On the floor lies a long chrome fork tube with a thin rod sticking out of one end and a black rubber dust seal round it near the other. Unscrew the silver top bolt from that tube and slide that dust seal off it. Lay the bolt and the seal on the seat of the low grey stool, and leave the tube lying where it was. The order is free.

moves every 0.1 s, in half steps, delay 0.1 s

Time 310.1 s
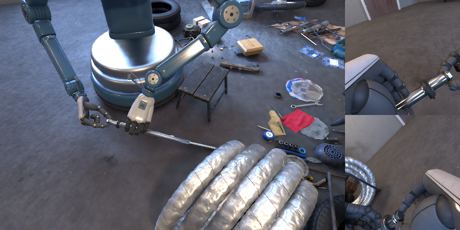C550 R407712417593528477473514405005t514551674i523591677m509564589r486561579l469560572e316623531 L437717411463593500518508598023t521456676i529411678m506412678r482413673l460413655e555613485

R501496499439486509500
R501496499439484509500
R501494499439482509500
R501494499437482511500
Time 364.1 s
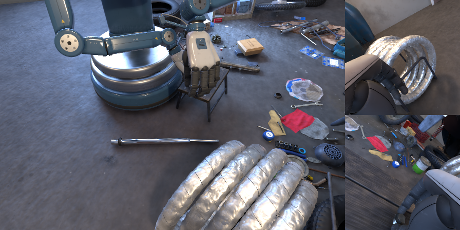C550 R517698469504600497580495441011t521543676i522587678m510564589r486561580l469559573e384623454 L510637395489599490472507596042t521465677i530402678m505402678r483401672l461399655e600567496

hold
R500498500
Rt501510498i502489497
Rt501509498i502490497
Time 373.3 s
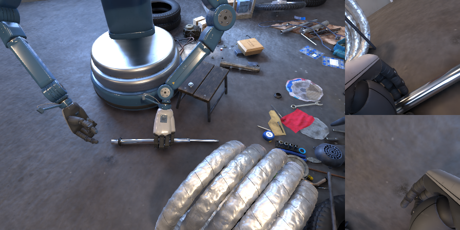C550 R397710392585520451476597498037t521526676i522607678m509562605r486557594l470556584e295609496 L470745407487599493499507600041t521465677i530403678m505402678r483402672l461399655e550620495

Lt501495500i500506500m500505500r500504500l500505500
Lt501494500i500506500m500505501r500504500l500505500
Lt501493499i500503499m500505500r500504500l500505500
Lt500493499i500501499m500505500r500504500l500505500
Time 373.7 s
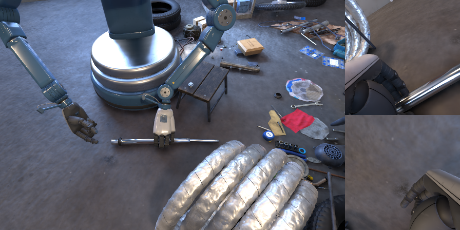C550 R397710392585520451476597498037t521526676i522607678m509562605r486557594l470556584e295609496 L470745407487599493499507600032t521463677i530410679m505409678r483407672l461406655e550620495

Lt500493499m500502499r500504500l500505500
Li500504499r500506500l500505500
Lt501486496i499510498m501504498r500506500
Lt502476492i499515496m501507497r500503499
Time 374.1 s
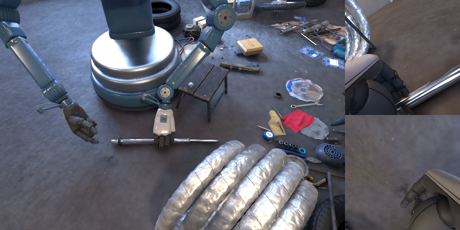C550 R397710392585520451476597498037t521526676i522607678m509562605r486557594l470556584e295609496 L470745407487599493499507600026t521458677i530411678m505411678r483411673l461413655e550620495

L500500500499500501500t503473491i499515495m500508497r500504498
Lt503473491i499515495m500508497r500505498
Lr500504499l500501500
L500500500
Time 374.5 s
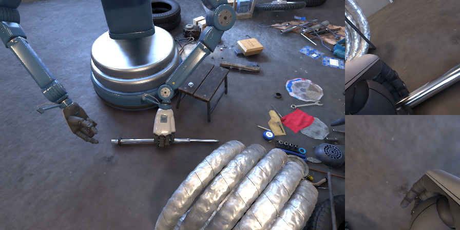C550 R397710392585520451476597498037t521526676i522607678m509562605r486557594l470556584e295609496 L470746407486599493499507600023t521457676i530412678m506412678r482412673l461415655e550620495

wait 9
L501494499500498503500
L501486499498498504500
L503476495498498507500t502474492r501505498
L503466492498498510500
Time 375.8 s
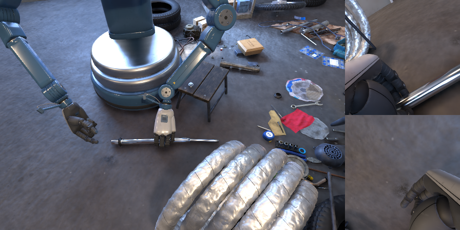C550 R397710392585520451476597498037t521526676i522607678m509562605r486557594l470556584e295609496 L470745407485599492499507600023t521457676i529412678m506412678r482413673l461415655e551620495

L506456486501496513500e530480497
L506448486501494516500m500507498r500502499e531480496
L510444481499492517500e533480500
L511450482499492517500e528484504
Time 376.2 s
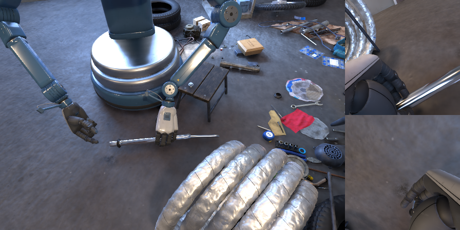C550 R397710392585520451476597498037t521526676i522607678m509562605r486557594l470556584e295609496 L471736404476597492495507600023t522457676i529412678m505413678r483414672l461415655e556617496

L512456481499494514500e521488503
L509464484499496511500e518490502
L508470488500496508500e511494501
L508478491498496507500e508496500
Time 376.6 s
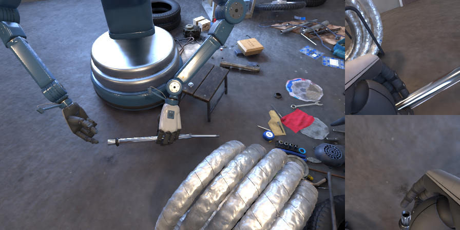C550 R397710392585520451476597498037t521526676i522607678m509562605r486557594l470556584e295609496 L473729400468594490490507599023t521457676i529412678m505413678r482414672l461415655e561614497

L504484496e504498499
Le500500497
hold
hold
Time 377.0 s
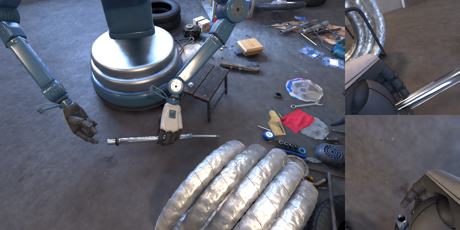C550 R397710392585520451476597498037t521526676i522607678m509562605r486557594l470556584e295609496 L473727399466593489488507599023t521457676i529412678m505413678r482414672l461415655e563613498

hold
hold
L501494501
hold
hold
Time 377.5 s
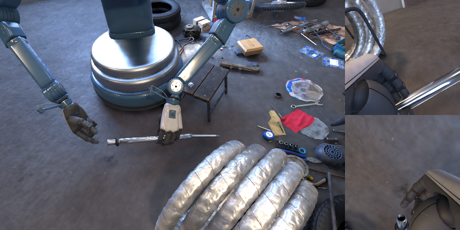C550 R397710392585520451476597498037t521526676i522607678m509562605r486557594l470556584e295609496 L473727399466593489488507599023t521457676i529412678m505413678r482414672l461415655e563614498

hold
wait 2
R506504500500498497500
R510514499500498494500
R517526498500496492500 Lt501474491
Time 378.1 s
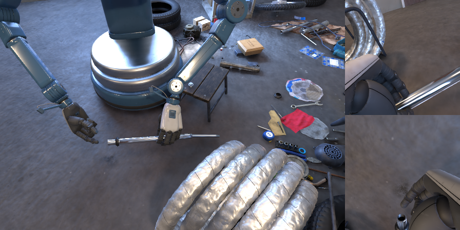C550 R397711392585519451477597498037t521526676i522607678m509562605r486557594l470556584e295608495 L473727399466593489488507599023t521457676i529412678m505413678r482414672l461415655e563614498

R521532500502496490500
R519528497500496492500
R514522498502496496500
R511518498502496496500
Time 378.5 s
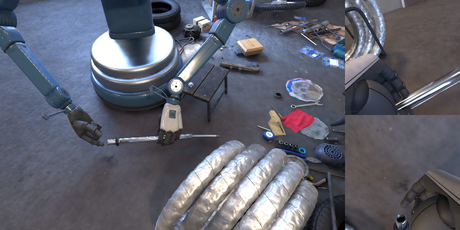C550 R402717392587513453484599498037t521526676i522607678m509562605r486557594l470556584e297607483 L473728399466593489488507599023t521457676i529412678m505413678r482413672l461415655e563614498

R520516501502496496500
R528518502502498496500
R537516505500498497500
R537512502
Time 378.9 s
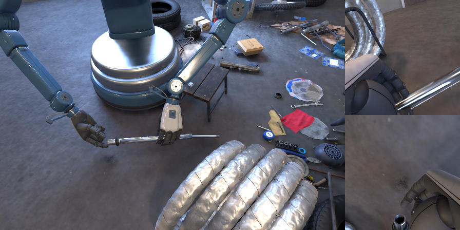C550 R406720392589510455487599498037t521526676i522607678m509562605r486557594l470556584e302610482 L473727399466593489488507599023t521457676i529412678m505413678r482414672l461415655e563614498

R537508505
R532504503
R525502504
R520500504e513510499
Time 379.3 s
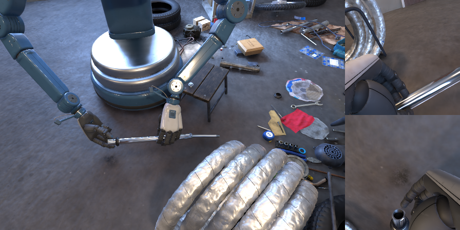C550 R414723392589510455488599498037t521526676i522607678m509562605r486557594l470556584e306612479 L474728399466593489488507599023t521457676i529412678m505413678r482414672l461415655e563614498

hold
R504500502
hold
hold
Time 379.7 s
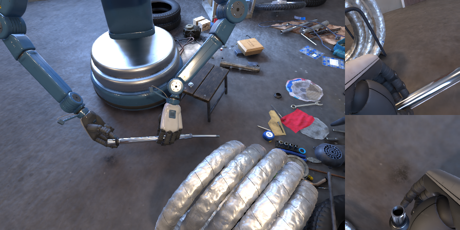C550 R416723393589510455488599498037t521526676i522607678m509562605r486557594l470556584e307614479 L473727399466593489488507599023t521457676i529412678m505413678r482414672l461415655e563614498

R504496502
R510496502
R514496504
R515498505
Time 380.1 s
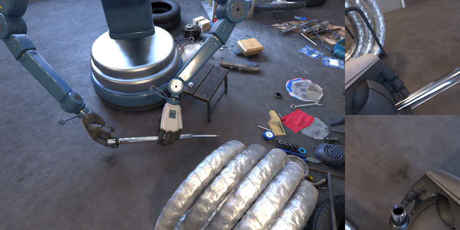C550 R417723393589510455488599498037t521526676i522607678m509562605r486557594l470556584e308614479 L474728399466593489488507599023t521457676i529412678m505413678r482414672l461415655e563614498

R514498504e509504498
R510498502e506502495
R503496500500500500500e503502497
Re500502500 Lt500474492r500501500l499500500
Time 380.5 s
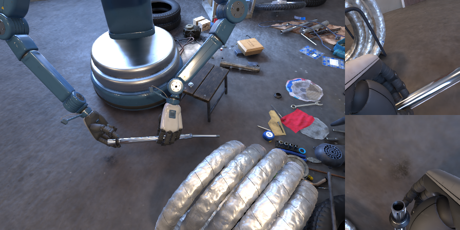C550 R420723393589510455488599498037t521526676i522607678m509562605r486557594l470556584e309615480 L474728399466593489488507599023t521457676i529412678m505413678r482414672l461415655e563614498

R500496500
hold
Li500515495m501507497r501502500l500502500
hold
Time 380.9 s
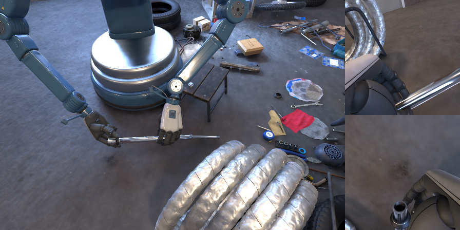C550 R420723394589510455488599498037t521526676i522607678m509562605r486557594l470556584e309615480 L473728399466593489488507599023t520457676i529412678m505413678r482413672l460415655e563614498

hold
Rt500504500i500497500 Lr500503499l501500500
Rt500507500i500493500
Rt500510500i500490500
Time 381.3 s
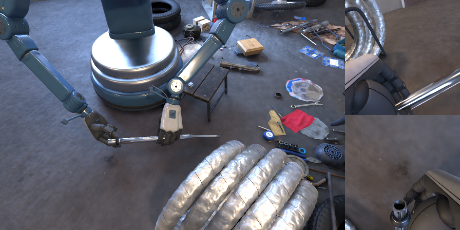C550 R420723394589510455488599498036t521527676i522607678m509562605r486557594l470556584e309615480 L474728399466593489488507599023t520457676i530412678m506413678r483413673l460416655e563614498

Rt500502500i500497500
Rt501510498i501490498m500500497r500501497l500500498
Rt502520495i502480495m500499495r500500496l501500496
Rt502526493i503474493r500500496
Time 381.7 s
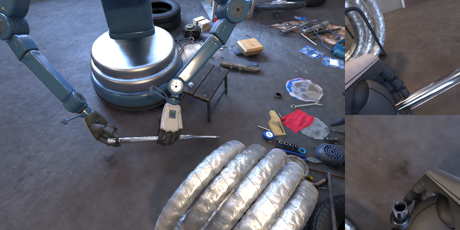C550 R420723394589510455488599498025t521535676i522600678m509562605r486557593l470556584e309615480 L473727399466593489488507599023t520457676i530412678m506413678r483413673l461415655e563614498

Rt502524494i503476494m500500495r500500496l501501496 Lt503474491l500501500
Rt502524494m500500495r500500496l501501497
Rt502524494r500500496l501501497
Rm500500496r500501496l500501497
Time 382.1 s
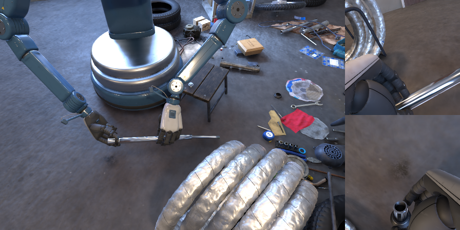C550 R420723393589510455488599498020t522538675i522596677m509561598r486557588l470557579e309615480 L473728399466593489488507599023t520457676i530412678m506413678r483413673l461415655e563614498

Rt502523494m500500496r500501496l500501497
Rt501521494i502479494m500500496r499501496l500501497
Rt501520495i502480495m500501496r499501496l500501497
Rt501519495i502481495
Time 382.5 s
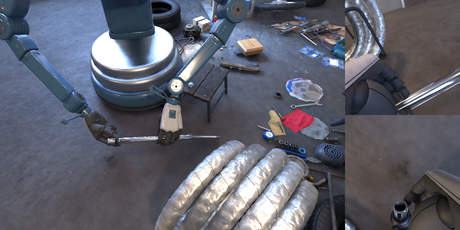C550 R420723394589510455488599498019t522538676i522596677m509561593r486558583l470558575e309615480 L474728399466593489488507599023t520457676i530412678m506413678r483413673l461415655e563614498

Ri503482496m500502498r500502498l500501498
Rt501517496i502483496m500502498
Rr500502499
Rt501516496i502484496r499502499
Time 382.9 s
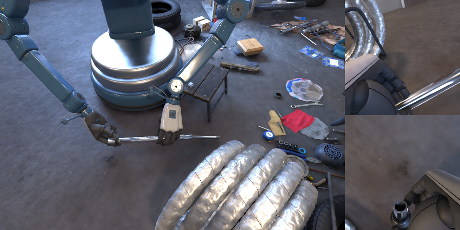C550 R420723393589510455488599498021t522538676i522597677m509563589r486560580l469559572e309615480 L474728399466593489488507599023t520457676i530412678m506413678r483413673l461415655e563614498

R499498501
R494496500
R489496499e495494494
R483496499e493494498 Lt504474492r500503499
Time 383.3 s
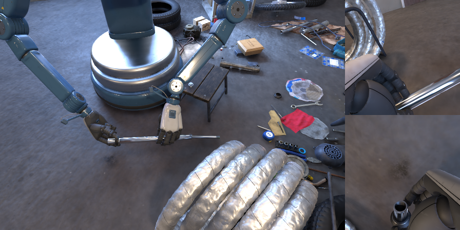C550 R420723394589510455488599498021t522538676i522597677m509564589r485561579l469560572e309615480 L473727399466593489488507599023t520457676i530412678m506413678r483413673l461415655e563614498

R480496499e491494502
R476494497e491496505
R475494496
R473494497
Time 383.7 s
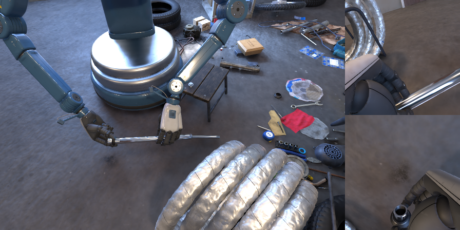C550 R415723393589510455488599498021t522538676i522597677m509564589r485561579l469560572e307614480 L473728399466593489488507599023t521457676i530412678m506413678r482413673l461416655e563614498

R473494497
R472492498
R473492497
R472494498
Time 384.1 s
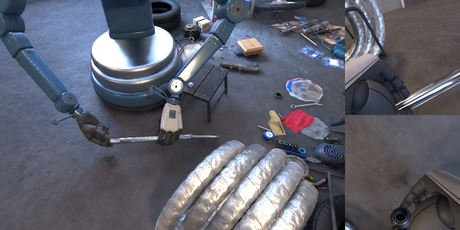C550 R410722392589510455488599498021t522538676i522597677m509564589r485561579l469560572e304613483 L473728399466593489488507599023t521457676i530412678m506413678r482413673l461416655e563614498

R472494496
R469494495
R475496499
R479494497
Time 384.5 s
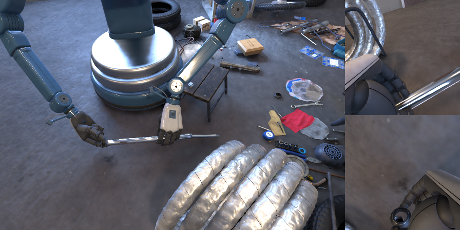C550 R404721392589510456488599499021t522538676i522597677m509564589r485561579l469560572e302612486 L474727399466593489488507599023t521457676i530412678m506413678r482414672l461416655e563614498

R489496499
hold
R500498500
hold
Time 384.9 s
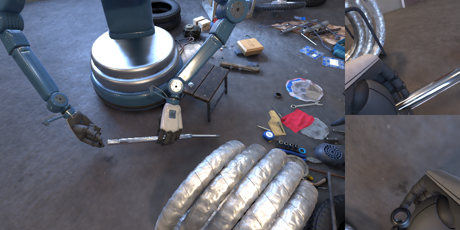C550 R401721391589510456488599498021t522538676i522597677m509564589r485561579l469560572e302612488 L473727399466593489488507599023t521457676i530412678m506413678r482414672l461416655e563614498

hold
hold
L508494500
L516494499
Rt500515496 L528494499501498499500
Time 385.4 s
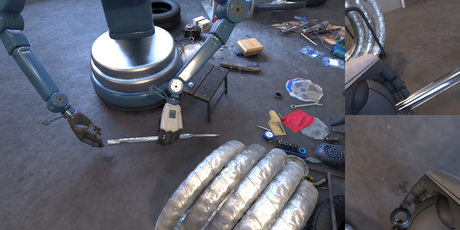C550 R401721391589510455488599498021t522538676i522597677m509564589r485561579l469560572e302612488 L474728399466593489488507599023t521457676i530412678m506413678r482414672l461416655e563614498

L536492498
L547492498501498499500e523484498
L554492497501498499500e526480499
Rt501516496 L561492496501496499500e527478500
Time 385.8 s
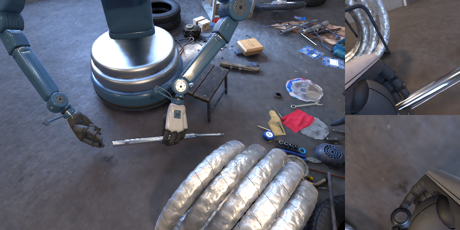C550 R401721391589510455488599498021t521538676i522597677m509564589r485561579l469560572e302612488 L481728399467594490487506599023t521457676i530412678m506413678r482414672l461416655e566611499

L572492497501496499500e531476502
L581492500504494499500e535472503
L589492504504492499500e538470504
L589492506506490500500
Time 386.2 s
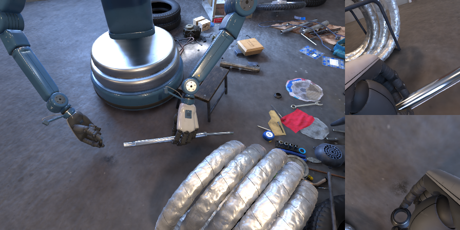C550 R401721391589510455488599498021t520538675i522597677m509564589r485561579l469560572e302612488 L496728399468594490484505599023t521457676i530412678m506413678r482414672l461416655e573606500

R501496501 L590492511507490499500
R507492502499498501500 L591492515507488499500
R517490504494494503500 L591492518508486500500e533470513
R528484507491490505500e496490477 L589494522508484500500e532470512
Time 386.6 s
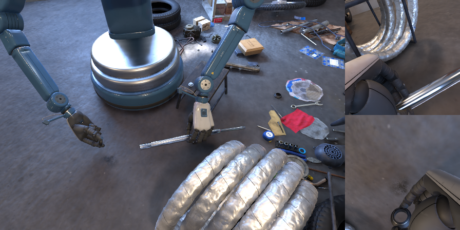C550 R401720391589510456487599498021t520538675i522597677m509564589r485561579l469560572e301612487 L515727401469595492476500597023t521457676i530412678m506413678r482414672l461416655e580600503

R536482511490488507500t502516496i502483496e492484464 L587492522507484502500e530470513
R539476508487488509500e491480457 L579492526506484500500e527474519
R546476513485486508500e501494477 L574492525506486500500e523478520
R556470514482482510500e516520521 L572492530504486502500e523480523
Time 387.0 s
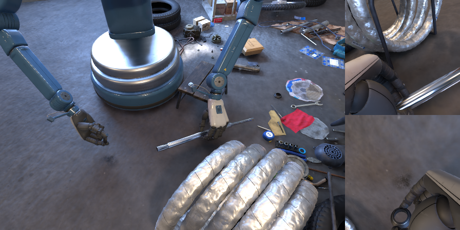C550 R408717393592512462483598489021t521538676i522597677m509564589r485561579l469560572e300609481 L533728406469595494465495593023t521457676i530412678m506413678r482414672l461416655e587594508

R570464518479478513500e528538550 L576492534503484500500e522480528
R577458517476476516500 L580492541503482500500e524480532
R578458516475476514500 L578492545503482500500e522480539
R577458517475476514500 L580494547500482500500e520482544
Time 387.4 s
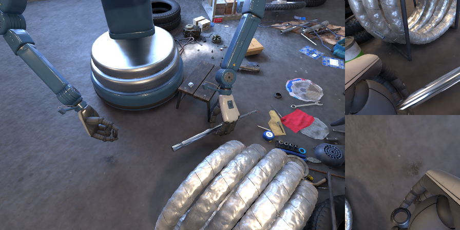C550 R422711397595516475477593472021t521538676i522596677m509564589r485561579l469560572e305614488 L548727413469595493454491589023t522457676i530412678m506413678r482414672l461416655e592590514

R580458517474476513500 L577492550500484500500e519482542
R580458520475476514500 L575494554500484500500e518480541
R581456519475476514500 L573492555501484499500
R581456519475478514500 L572492559501486499500
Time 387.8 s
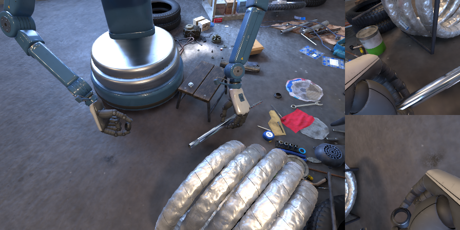C550 R439703402597524489474584451021t521538676i522596677m509564589r485561579l469560572e312620492 L564727423469594489444491582023t522457676i530412678m506413678r482414672l461416655e596585524

R581458519474478513500 L567492560500488500500
R581460522474476513500e539520489 L564492563500490500500
R581460524475476514500e536516481 L563492564500490500500
R579466529477476513500e542518484 L563492567500490500500
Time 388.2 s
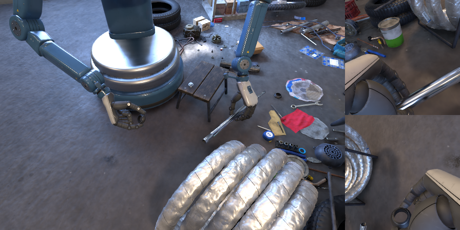C550 R456695406594533501476570432021t521538676i522596677m509564589r485561579l469560572e320624492 L579728436470595487436490577023t522457676i530412678m506413678r482414672l461416655e599581534

R583468533477476513500e546518488 L560494570500492500500
R583472539475476514500e549518486 L560494573500494500500
R584474543475476514500 L558494571500496500500
R582482547478478514500 L558494571
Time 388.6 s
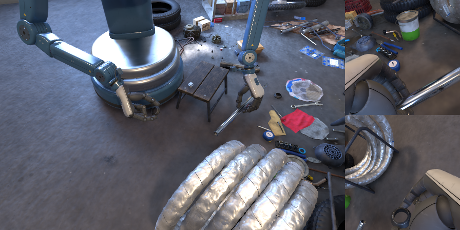C550 R473689414589544510483554418021t521538676i522596677m509564589r485561579l469560572e329628489 L592728450471594485432490573023t522457676i530412678m506413678r482414672l461416655e601576544

R585484550478478514500 L558494571e499492544
R585486553477476513500 L558496571499500499500e493498549
R582490556477478513500 L554498567499502499500
R578492557479480513500e558514493 L552498564499504499500
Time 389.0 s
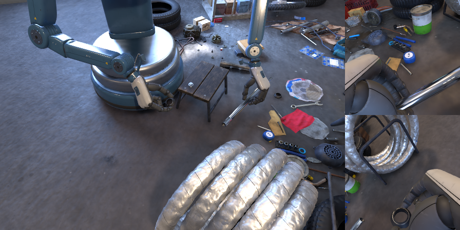C550 R490686424581556517493538408021t521538676i522596677m509564589r485561579l469560572e341632488 L604728465471594485432491572023t522457676i530412678m506413678r482414672l461416655e600574554

R571494552482482510500 L548498559499504499500
R564494545482482510500 L543498558499504499500t502475492r501503499
R567494548482482510500 L546498555499504499500
R572490551482480510500e558502475 L550500560497506497500
